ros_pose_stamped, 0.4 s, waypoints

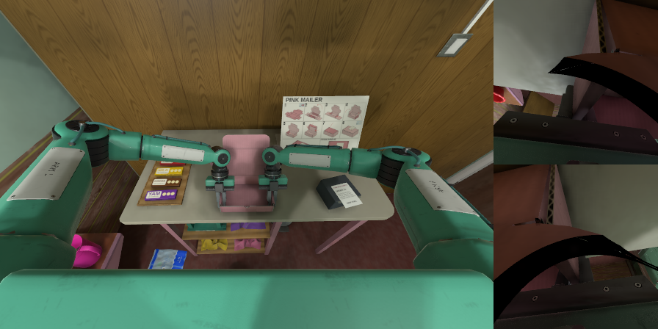R 444 -105 877, -55 -1 -83, 2 -100 1, 9. L 441 105 874, -53 0 -85, 1 -100 0, 9. Base. Head 0 50. Camera 121 0 1509, 65 0 -76, 0 -100 0
right_pose: {position: {x: 0.4436, y: -0.1049, z: 0.8766}, orientation: {x: 0.957, y: 0.008, z: -0.290, w: 0.005}}
right_gripper: {position: 0.0093}
left_pose: {position: {x: 0.4409, y: 0.1048, z: 0.8737}, orientation: {x: 0.961, y: 0.004, z: -0.275, w: 0.001}}
left_gripper: {position: 0.0094}
base: {forward: 0.0000, left: 0.0000, turn_left: 0.000}
head: {pan: 0.001, tilt: 0.871}

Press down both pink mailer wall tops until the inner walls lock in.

right_pose: {position: {x: 0.4433, y: -0.1050, z: 0.8653}, orientation: {x: 0.945, y: 0.007, z: -0.327, w: 0.007}}
right_gripper: {position: 0.0072}
left_pose: {position: {x: 0.4400, y: 0.1059, z: 0.8608}, orientation: {x: 0.948, y: 0.005, z: -0.319, w: 0.000}}
left_gripper: {position: 0.0073}
